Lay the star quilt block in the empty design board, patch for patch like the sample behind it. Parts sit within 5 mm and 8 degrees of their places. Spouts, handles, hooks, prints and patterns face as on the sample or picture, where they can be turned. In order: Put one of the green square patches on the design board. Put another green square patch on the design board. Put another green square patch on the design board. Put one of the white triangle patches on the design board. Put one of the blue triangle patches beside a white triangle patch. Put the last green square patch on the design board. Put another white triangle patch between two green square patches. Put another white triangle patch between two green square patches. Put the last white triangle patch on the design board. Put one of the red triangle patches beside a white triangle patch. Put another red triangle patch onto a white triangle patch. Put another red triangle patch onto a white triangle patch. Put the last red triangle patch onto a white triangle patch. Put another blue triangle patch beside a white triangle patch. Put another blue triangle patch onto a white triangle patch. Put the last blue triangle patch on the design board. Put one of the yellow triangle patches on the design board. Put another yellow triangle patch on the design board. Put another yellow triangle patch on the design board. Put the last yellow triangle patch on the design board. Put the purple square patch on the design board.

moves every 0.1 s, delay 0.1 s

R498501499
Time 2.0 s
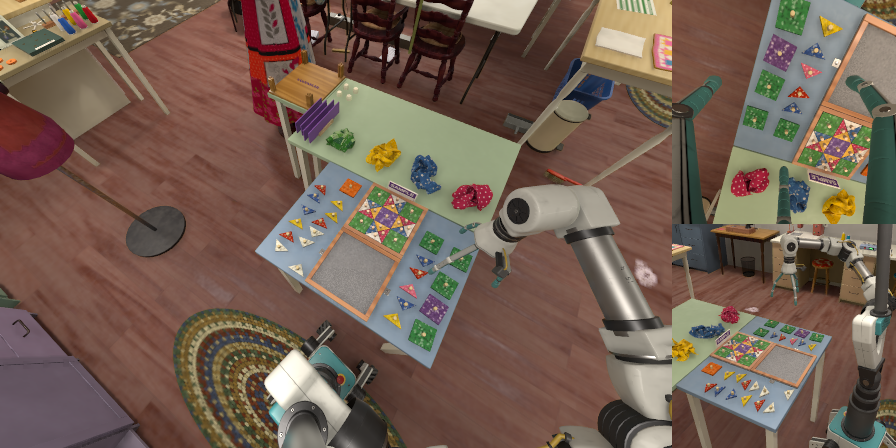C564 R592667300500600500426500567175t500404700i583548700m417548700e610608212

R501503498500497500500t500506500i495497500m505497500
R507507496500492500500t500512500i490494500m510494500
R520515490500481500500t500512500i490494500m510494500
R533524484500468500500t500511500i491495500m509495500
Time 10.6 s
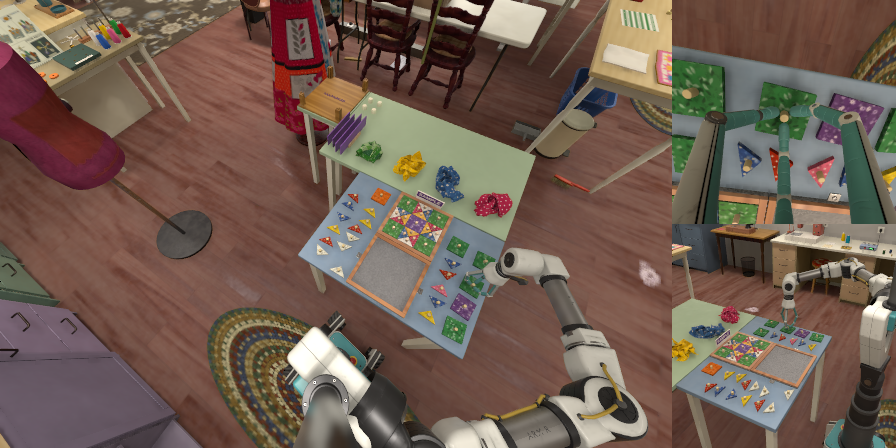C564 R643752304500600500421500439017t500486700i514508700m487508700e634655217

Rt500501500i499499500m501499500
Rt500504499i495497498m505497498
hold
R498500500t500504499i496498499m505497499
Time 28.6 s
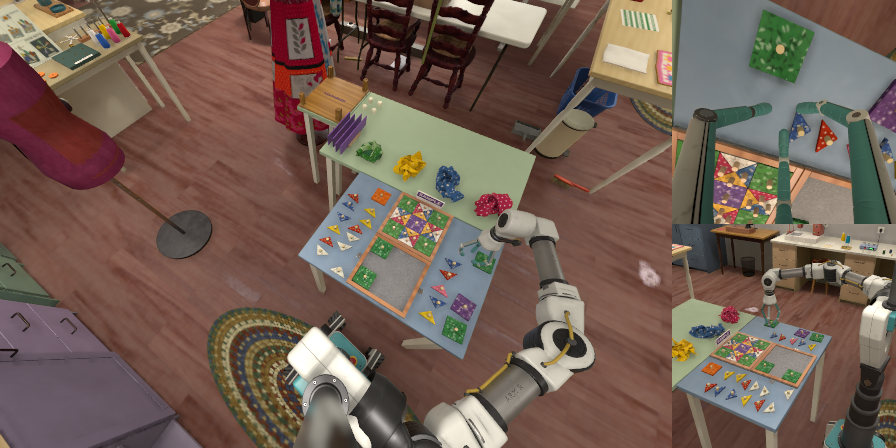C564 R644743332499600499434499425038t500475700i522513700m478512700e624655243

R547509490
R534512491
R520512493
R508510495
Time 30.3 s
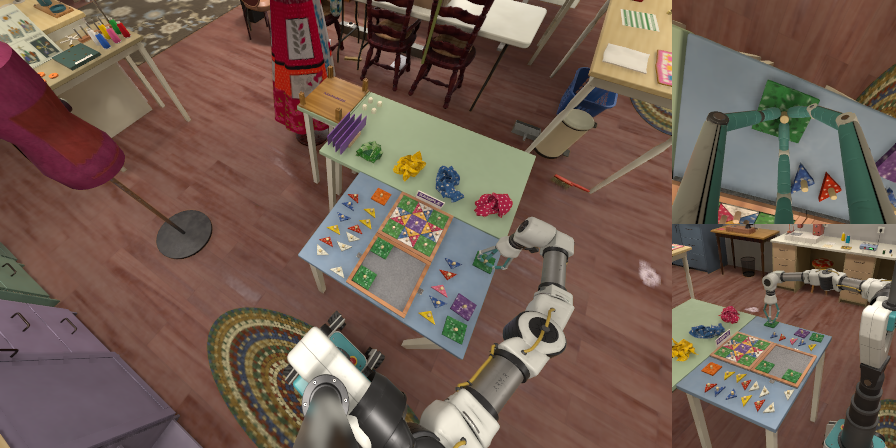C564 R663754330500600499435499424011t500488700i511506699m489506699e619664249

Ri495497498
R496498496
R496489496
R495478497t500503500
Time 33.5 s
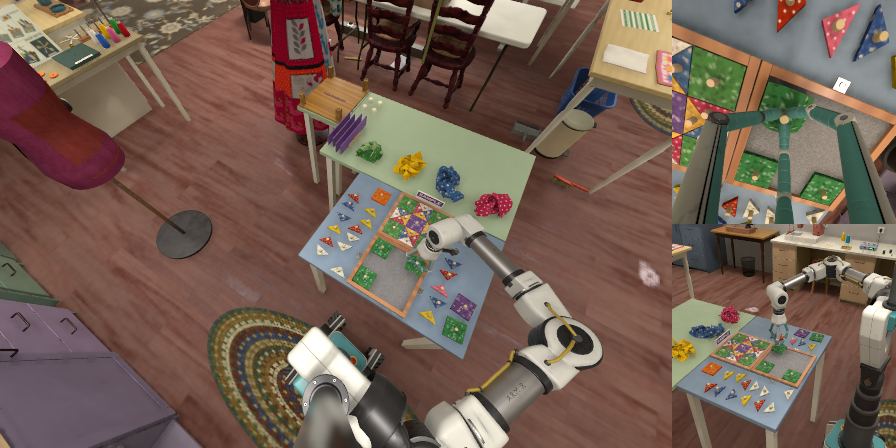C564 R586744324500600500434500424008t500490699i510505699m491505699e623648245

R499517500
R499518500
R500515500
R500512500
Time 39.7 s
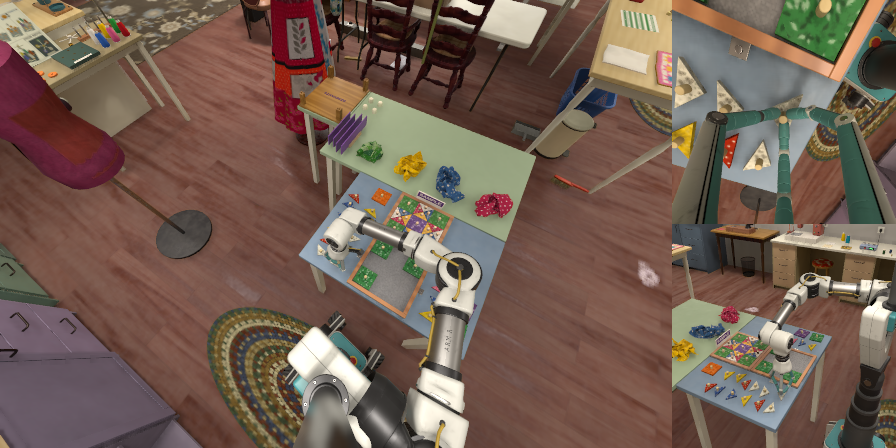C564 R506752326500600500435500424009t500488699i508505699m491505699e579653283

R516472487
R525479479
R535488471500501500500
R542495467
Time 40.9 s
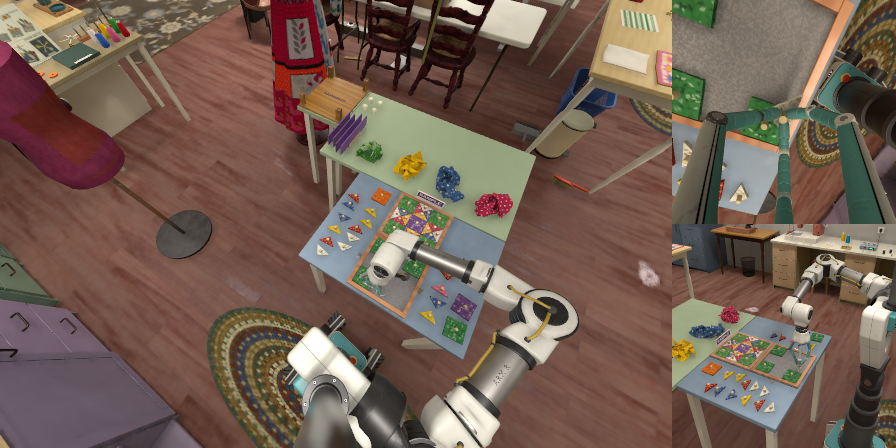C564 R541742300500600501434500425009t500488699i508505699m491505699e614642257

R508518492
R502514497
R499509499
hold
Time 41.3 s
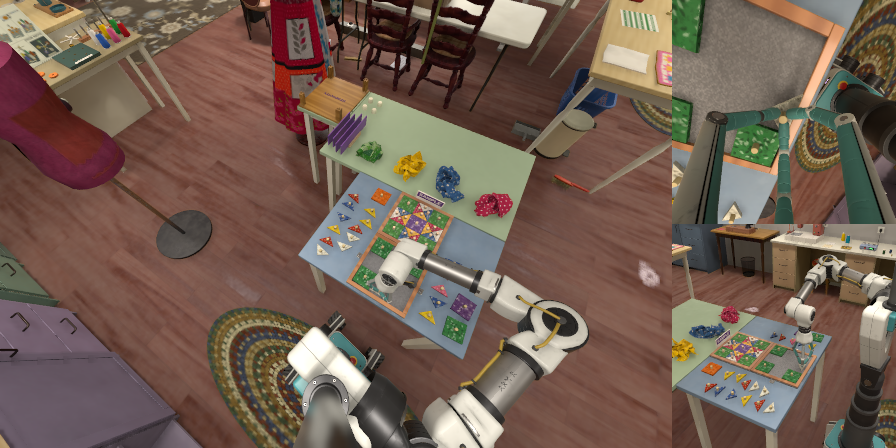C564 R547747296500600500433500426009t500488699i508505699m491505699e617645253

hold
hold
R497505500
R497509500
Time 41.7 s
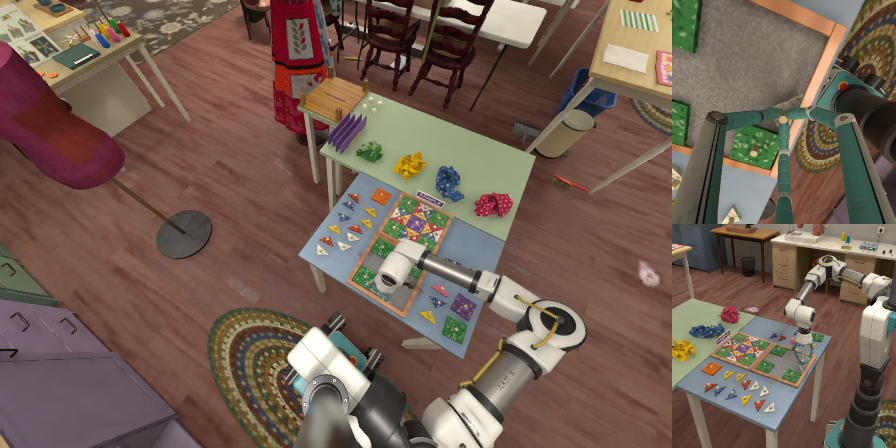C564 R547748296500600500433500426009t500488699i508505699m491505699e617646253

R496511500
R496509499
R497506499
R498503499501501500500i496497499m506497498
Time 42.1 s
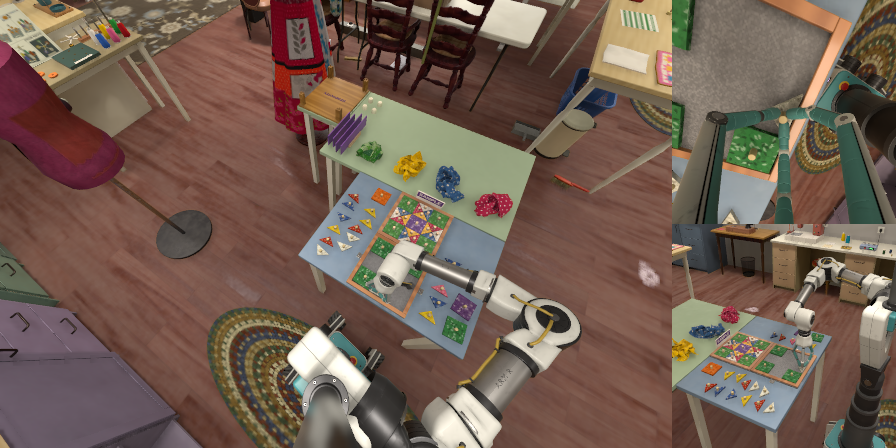C564 R546751296500600500433500426009t500488699i508505699m491505699e617648254

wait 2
R498501500500500500500
Rt500503499i496498499m504498499
Rt500501500i499499500m501499500
R498502500t500499500i501500500m499500500
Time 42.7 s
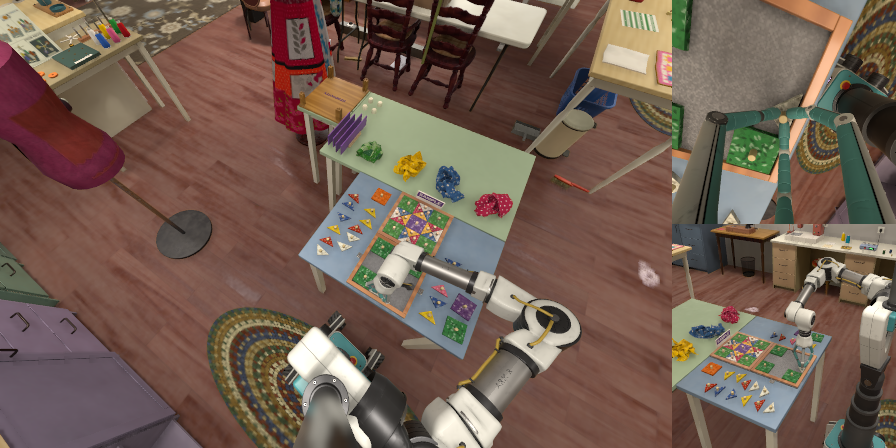C564 R546752296500600500432500426010t500487699i509505699m491506699e617648254

R498501500t500499500i501501500m499501500
R498498499t500498500i502501500m498501500
R499492499t500497500i502502500m498501500
R501485499t500494500i506504500m495503500
R510480498t500489500i511506500m490506500
R521480496500501500500t500492500
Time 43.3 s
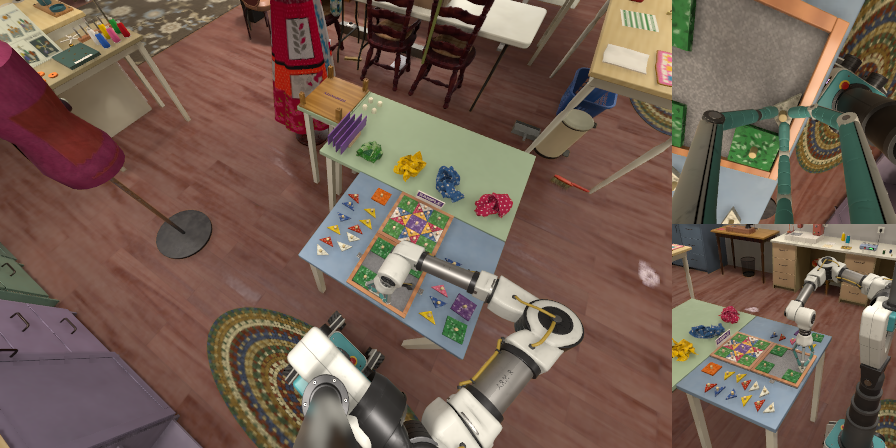C564 R546749296500600500432500426018t500483699i512507699m488508699e617647253

R538485493500502500500i506503500m494503500
R552492490500503500500t500499500e528497452
R562497488500503500500e529498444
R566499487500503500500
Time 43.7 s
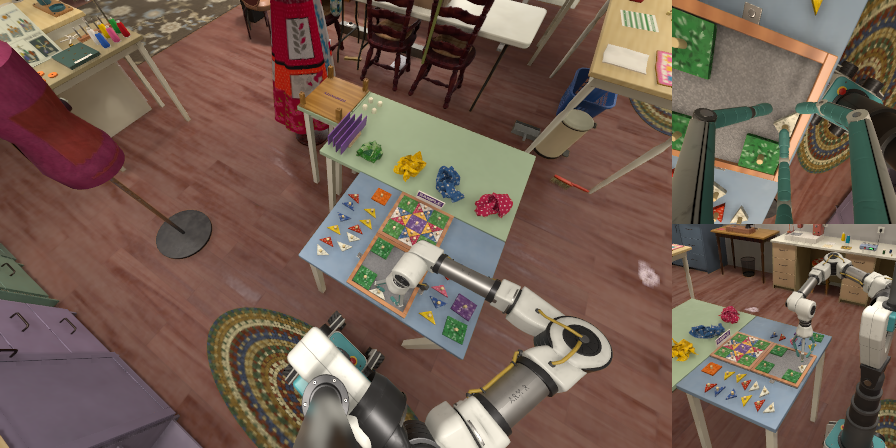C564 R555744295500600501431500427037t500475699i522512699m479513699e625643242

R567500487499504500500
R567502487499504499500
R566504488500504499500
R563506488500503499500
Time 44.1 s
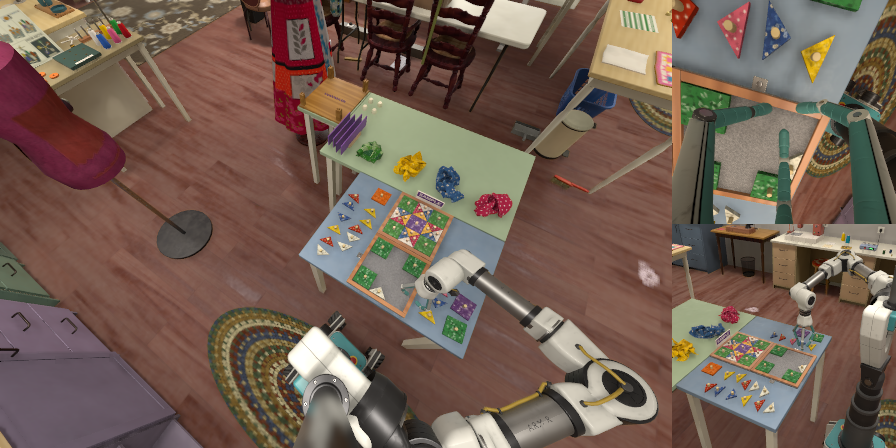C564 R582744291499600500428499431038t500475699i522512699m478513699e633644223

R553510489500503499500
R541513492
R525513496
R512510498
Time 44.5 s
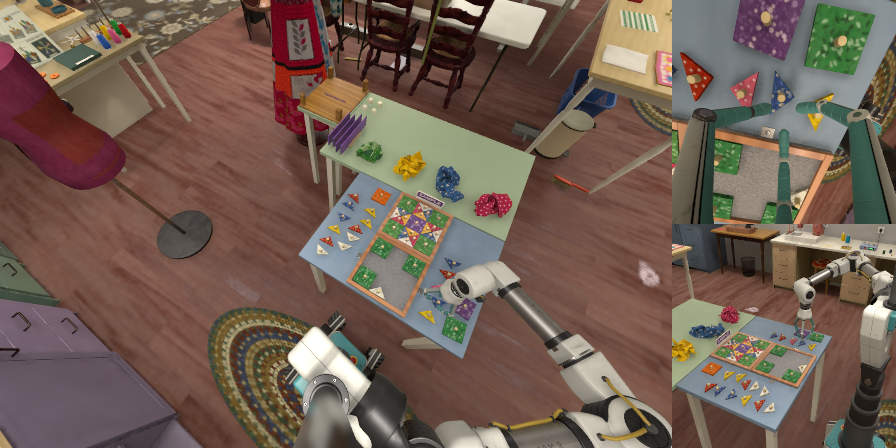C564 R601747287499600500426500433038t500475699i522512699m478513699e636646209

R503506500
hold
hold
hold
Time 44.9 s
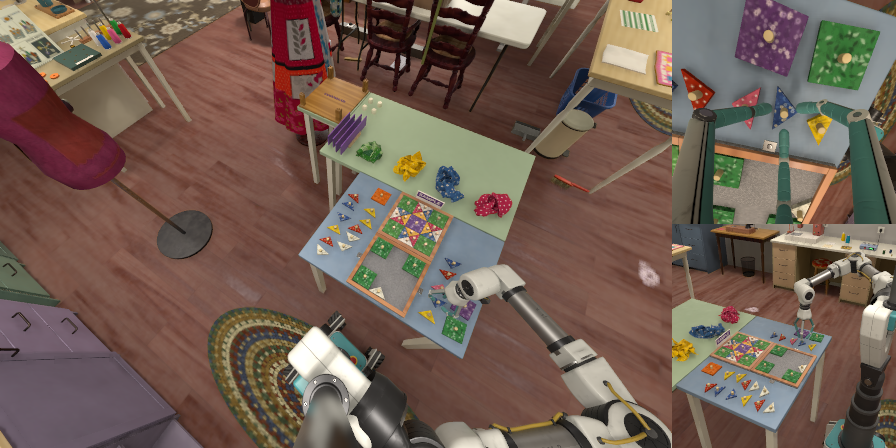C564 R605749287500600500425500433038t500475699i522512699m478513699e636648208

hold
hold
R498507499t500505500i496498500m504498500e500504505
R498513499t500511500i491495500m509495500e500506506
R498514499t500511500i490494500m509494500
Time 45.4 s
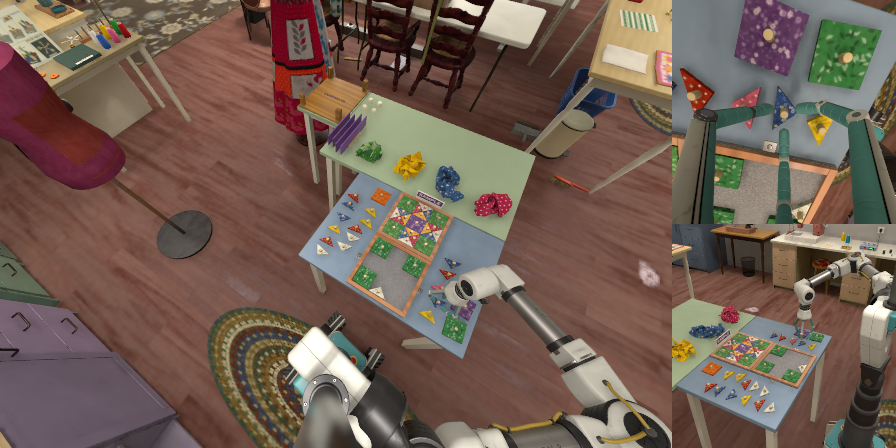C564 R604750287500600500426500433032t500478699i520511699m481511699e636647208

R498511500t500505500i495497500m505497500
R498507500t500504499i495497499m505497499
Rt500502500i499499500m501500500
Rt500501500i499500500
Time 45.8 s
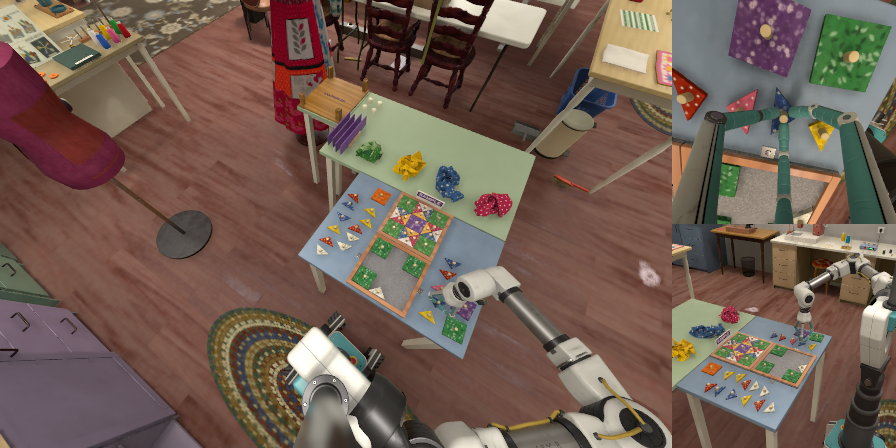C564 R604753287500600500426500433012t500488699i511506699m489506699e636648209

Rt500504499i495497498m505497498
R498501499t500501501i499500501m501499501
Rt500501500i499499500m501499500
Rt500504498i494497498m505497498
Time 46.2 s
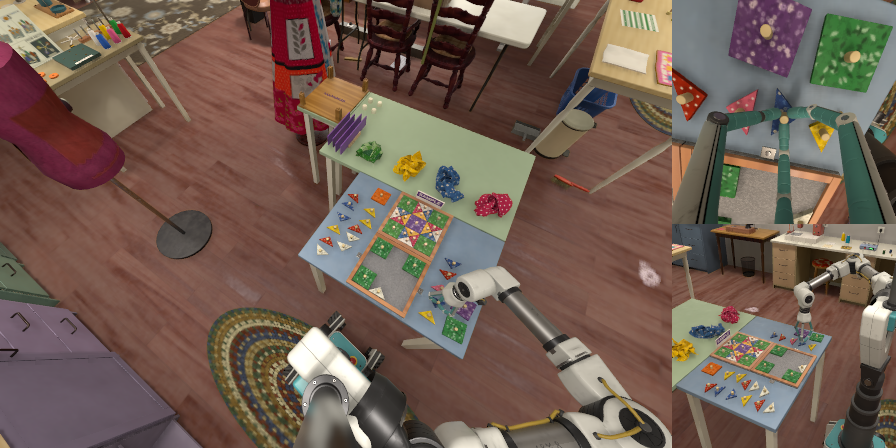C564 R604754287500600500426500433010t500489700i510506699m490506699e636648209

R499500500
R499493500t500505499i493496498m506497498
R498485500
R494475501500498500500i494497498
R489469502500494500500m506496498
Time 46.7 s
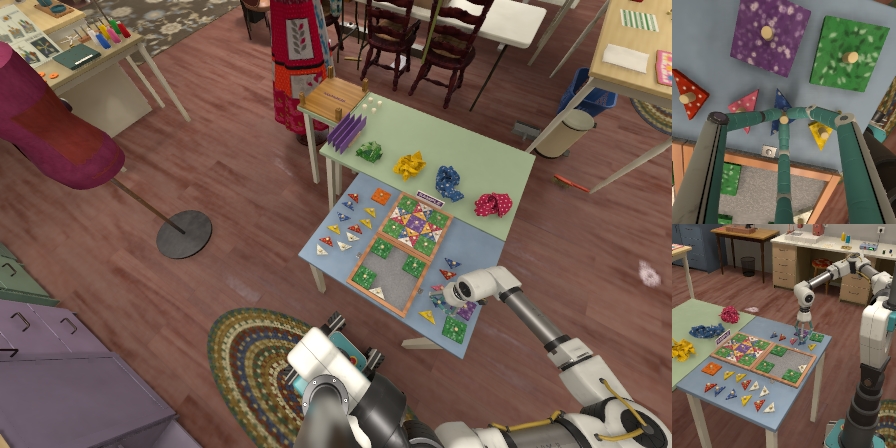C564 R604752287500600500425500433008t500490699i509505699m490506699e636648208

R478471506500486500500
R466479510499477500500
R454488514499469500500e493495536
R446495517500463500500e490499544
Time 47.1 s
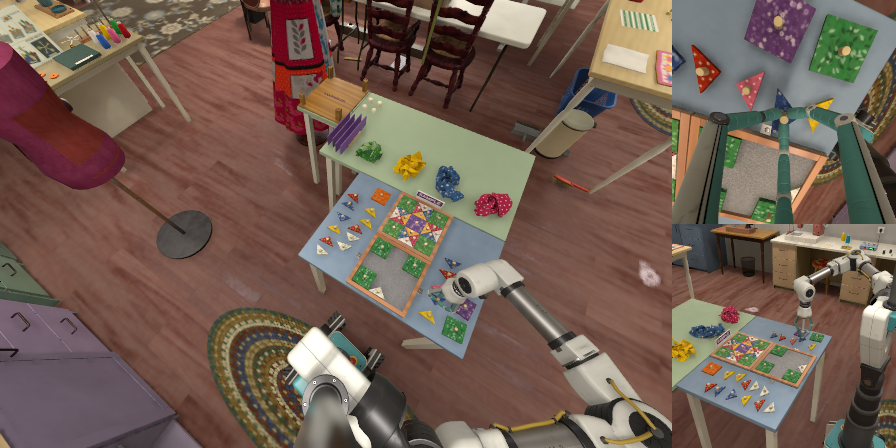C564 R598742289500600500436500423008t500490699i509505699m490506699e635643211

R442499518500461500500e488501547
R441500518500460500500e486504548
R441501518500460500500e483504549
R441501518500459500500
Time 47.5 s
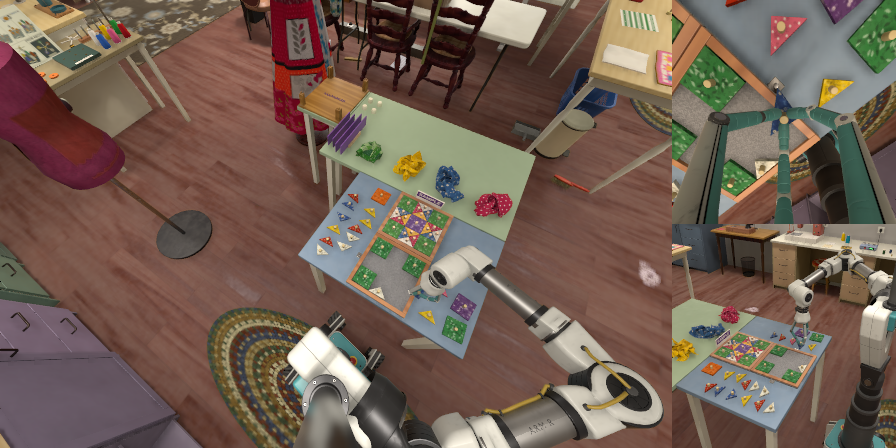C564 R580741294500600500476500403008t500490699i509505699m490506699e631642226

R441500517500459500500
R442501517501460501500
R445504516501462501500
R450509515501466501500
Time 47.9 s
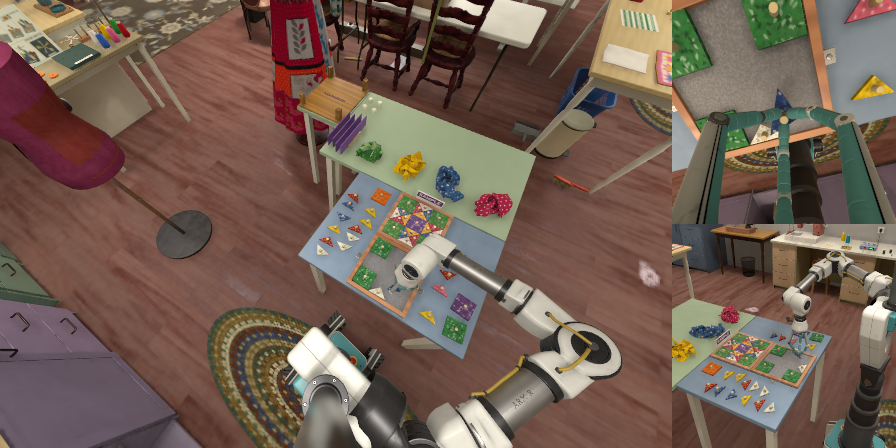C564 R560740300500600500525500403008t500490699i509505699m490506699e623642244

R461513511500474500500
R473517507500483500500
R486517503500491500500i494496498m507497498
R494514501
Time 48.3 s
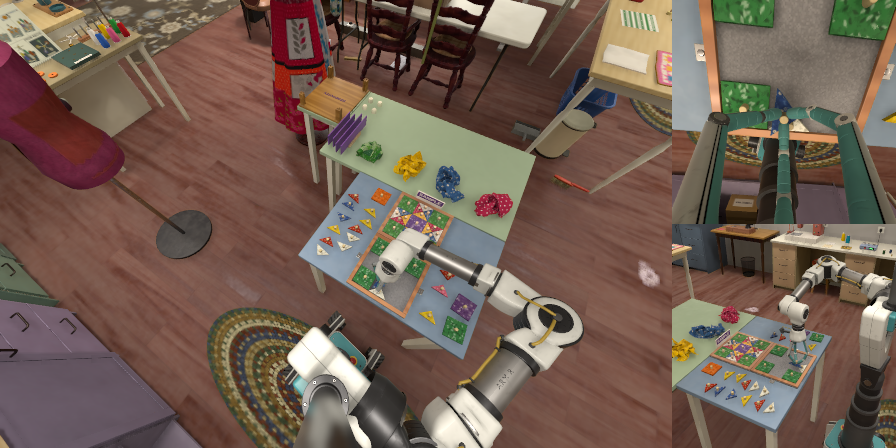C564 R546744304500600500556500417008t500490699i509505699m490506699e615646255

R498509500
hold
hold
hold
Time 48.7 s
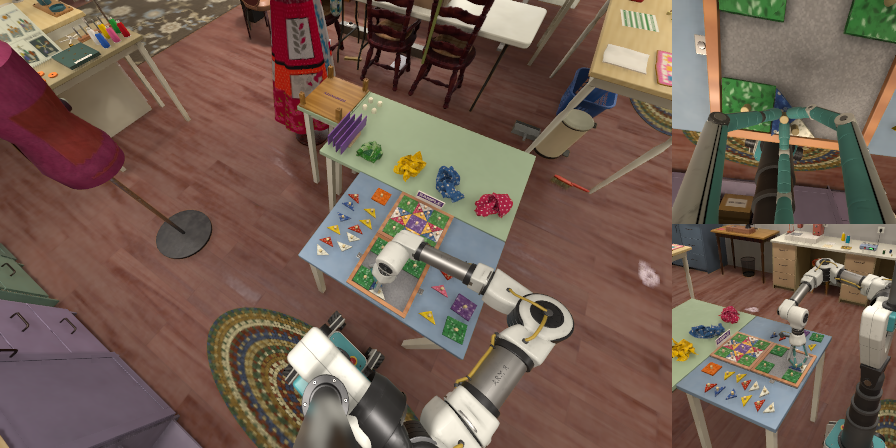C564 R545748304500600500559500419008t500490699i509505699m491506699e614648257

R498505500
R498509500500501500500
R497511500
R497509499
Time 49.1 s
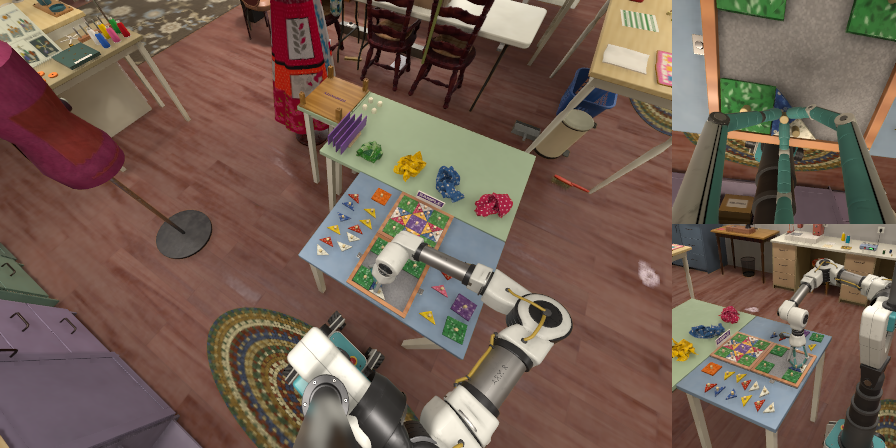C564 R545749304500600500559500419008t500490699i509505699m491506699e614649257

hold
hold
hold
R498502499t500503499i495497498m504497499
Rt500501500i498499500m501499500
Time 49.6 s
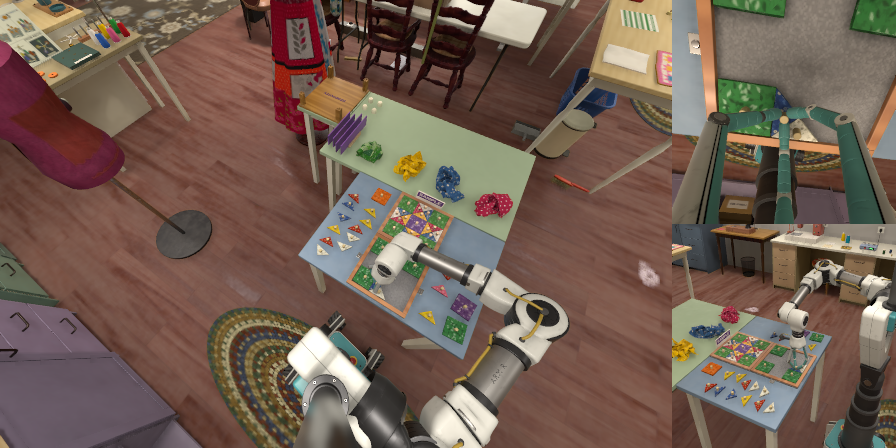C564 R545751304500600500558500419008t500490699i509505699m491506699e614650257

R498500500t500499500i501500500m500501500
R498497500t500499500i501501500m499501500
R499491499t500498500i502501500m498501500e502494497
R501484498500501499500t500497500i502501500m498501500e503490495
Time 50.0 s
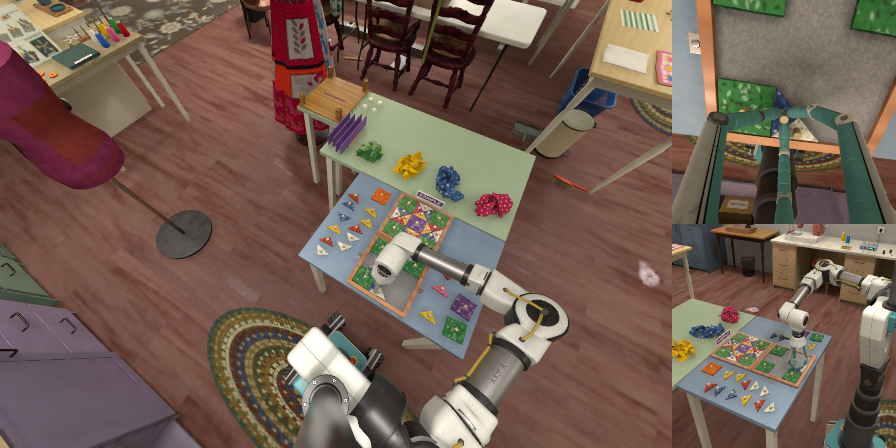C564 R544751304499600500558500419011t500489699i511506700m489507699e614650257

R509478493t500494500i505503500m495503500
R518478487t500489500i509505500m491505500
R532484478500501500500t500490500i509505500m491504500
R544491471500502500500
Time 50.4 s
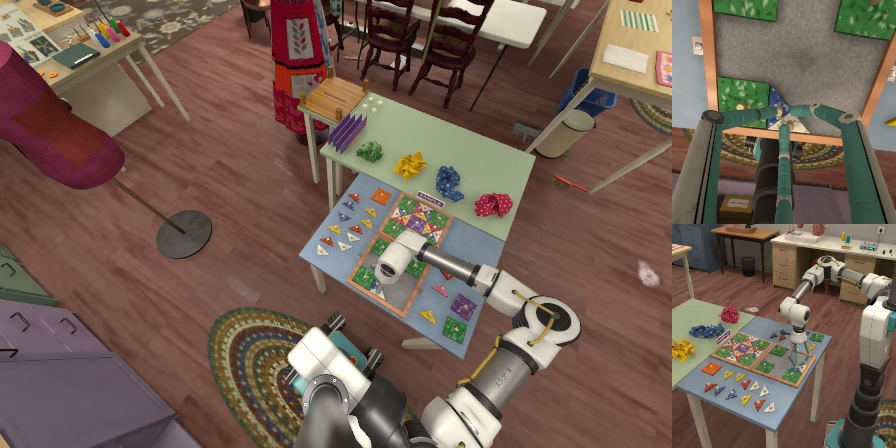C564 R548745302500600500558500418025t500481699i516509700m484510699e617645254

R552496466500503500500m498501500
R555499464i501501500
R556500463499502500500e528501434
R556501463499502500500e523501433
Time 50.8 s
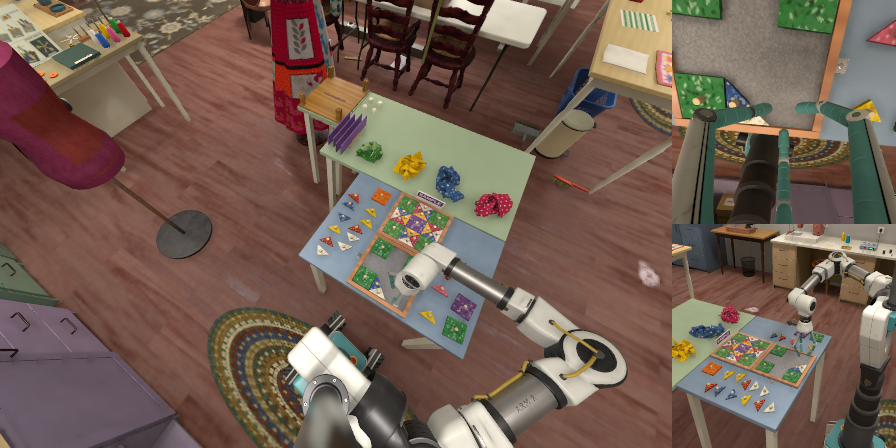C564 R565742292500600501555501417037t500475699i522512700m478512700e628644235

R556501463499503500500
R555501463
R556500463500503499500
R556500463
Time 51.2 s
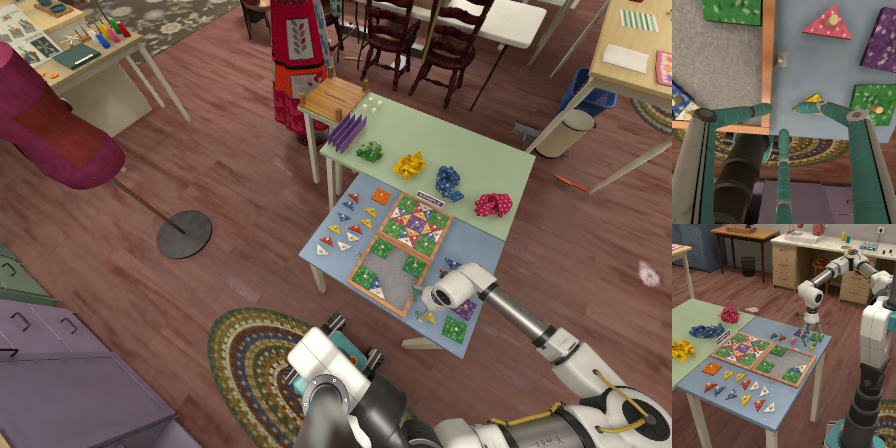C564 R582742281499600500553501415038t500475699i522513700m478512700e635643210

R556501463500502499500e501506435
R556501463499502499500e497506441
R556501463499503499500e495507444
R556500463e492507447
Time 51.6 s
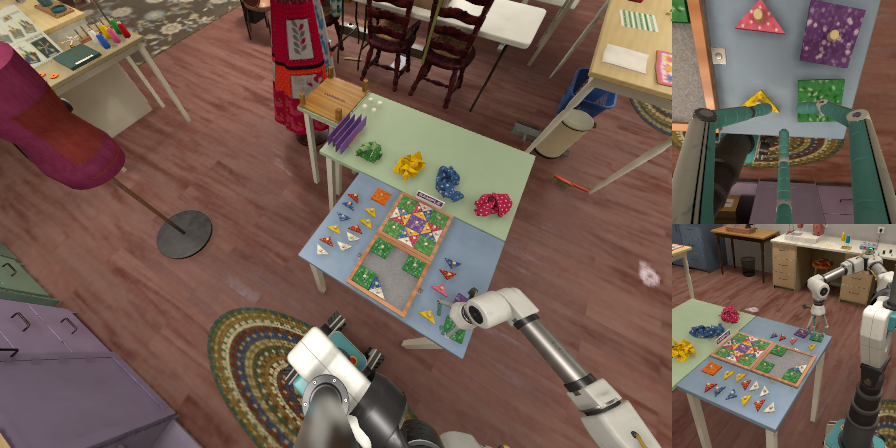C564 R605743267499600501551501414038t500475699i522513700m478512700e636645186

R556501463500503500500
R556499464
R556500463499503499500
R556500463499503499500
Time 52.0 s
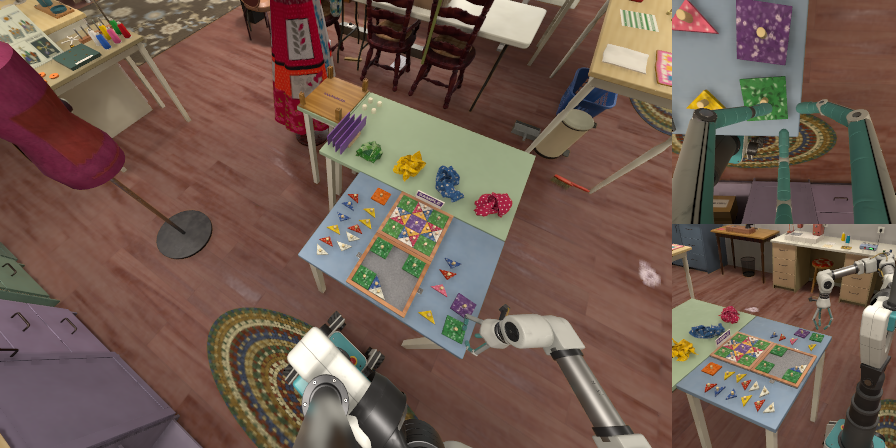C564 R622742256499600501548501412038t500475699i522513700m478512700e632648166

R556500463
R556500463500502499500
R556500463500502499500e494503486
R556500463500503499500e496501492
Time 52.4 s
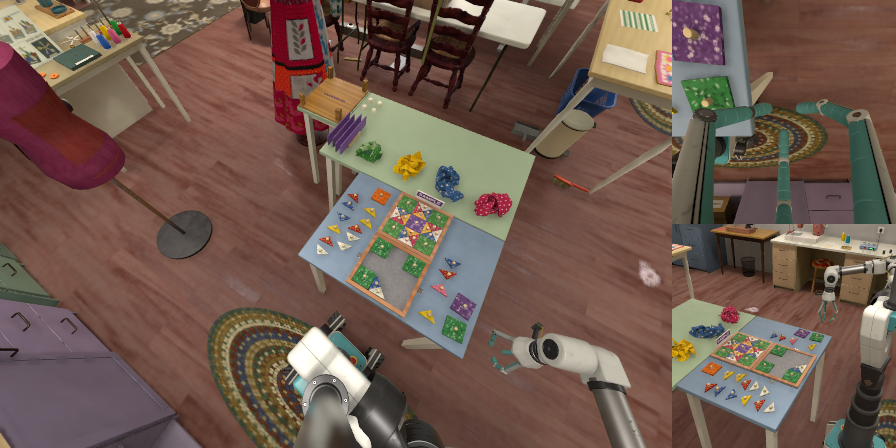C564 R642742244499600500546500411038t500475699i522513700m478512700e627651154

R556500463
R555500463500503499500
R554500463
R552500465499502499500
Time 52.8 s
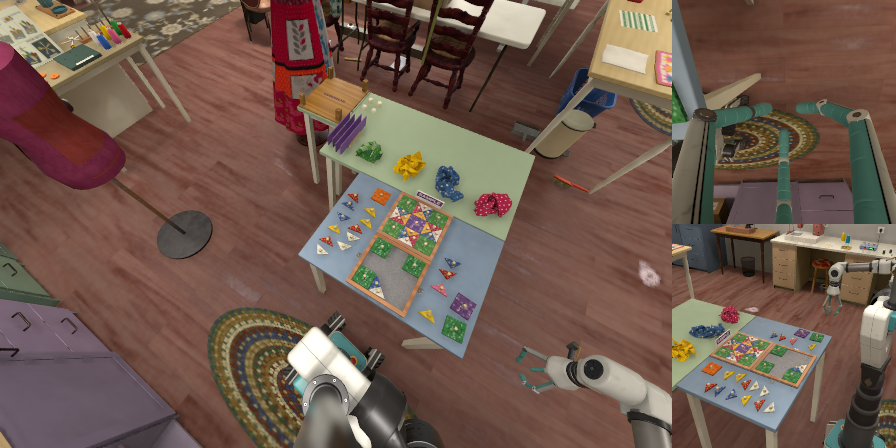C564 R665743230500600501543501410038t500475699i522513700m478512700e624653149

R544500470499502500500
R534499478
R519500487500501499500
R508500493
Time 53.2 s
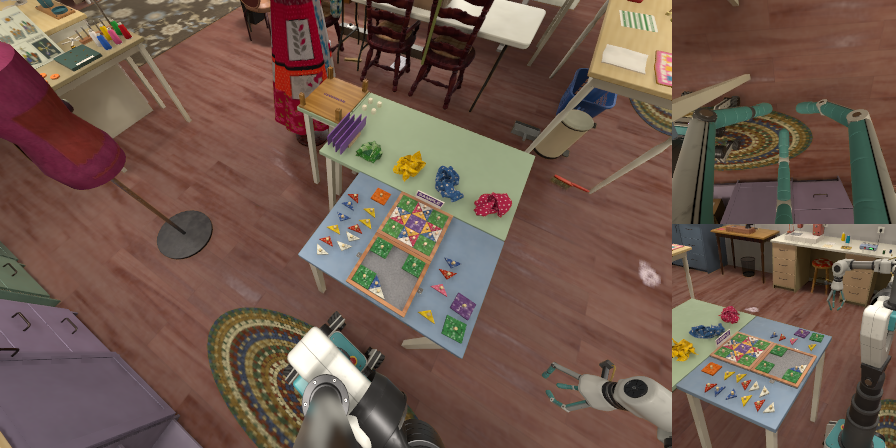C564 R682743219499600500540501409038t500475699i522513700m478512700e624653149

hold
hold
hold
hold
hold
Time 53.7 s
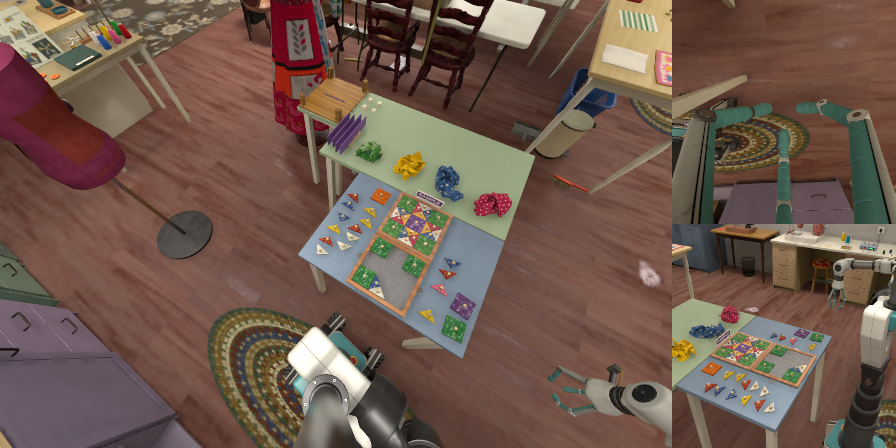C564 R685743218500600500540500408038t500475699i522513700m478512700e624653149

hold
R497499500
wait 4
B499506500
B498516500
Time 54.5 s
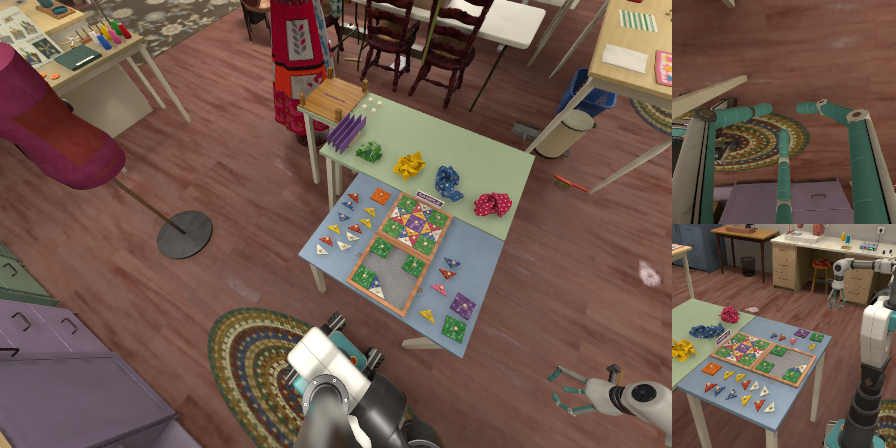C564 R684743218500600500540500408038t500475699i522513700m478512700e624653149

B496528499
B494538499
B493547499
B492555499
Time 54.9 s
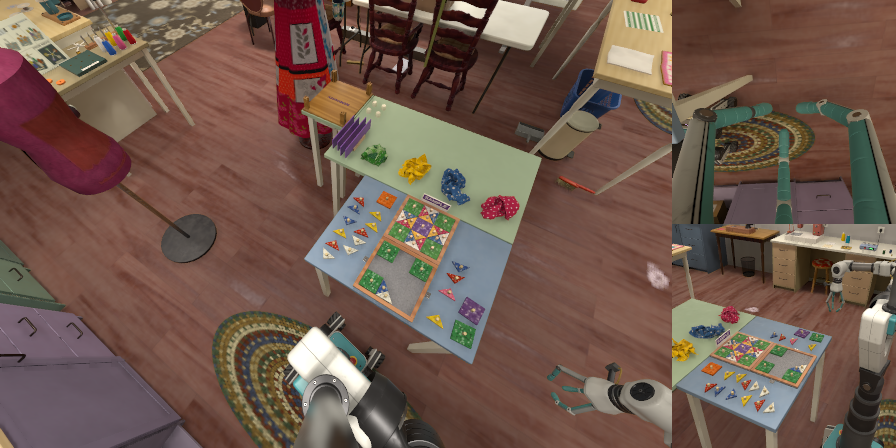C563 R682743220500600501540501408038t500475699i522513700m478512700e620653152

B491560499
B490563499
B490565499
B490565499
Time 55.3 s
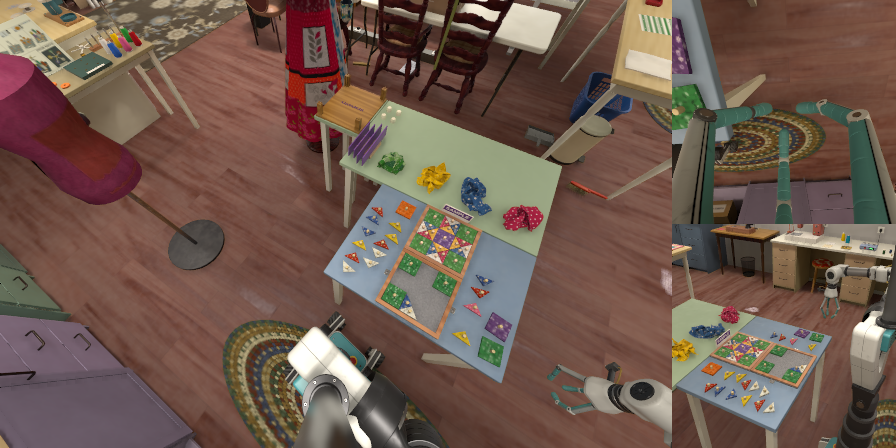C564 R683742219500600500540500408038t500475699i522513700m478512700e626653148

B491563499
B491559499
B492554499
B493546500
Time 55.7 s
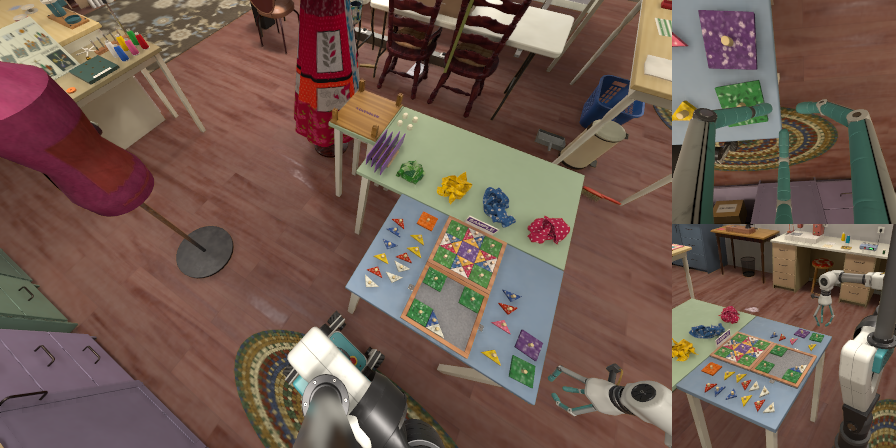C564 R685742218500600500540500408038t500475699i522513700m478512700e627653147

B495537500
B496527500
B498516499
R500501498
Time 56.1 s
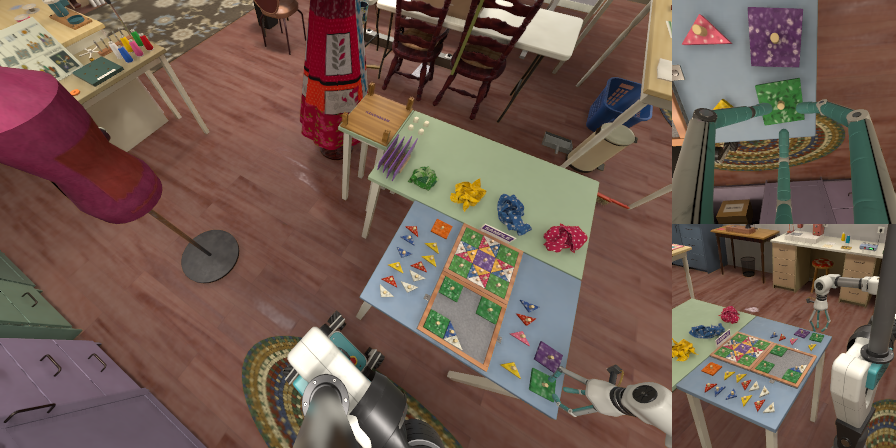C564 R686742216500600500540500408038t500475699i522513700m478512700e627653146

hold
hold
hold
hold
